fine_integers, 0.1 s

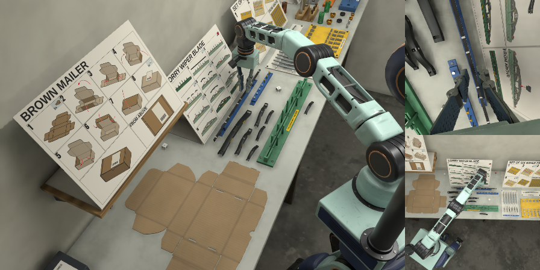R 728 -50 913, 0 0 -100, 86 50 0, 18. Base. Camera -235 691 1926, 60 -32 -73, -53 -84 -7
72815,-4974,91280,-15668,-27223,-20,1794,0,0,0

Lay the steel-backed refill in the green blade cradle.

72820,-4940,91371,-15722,-27262,-57,1794,0,1,0
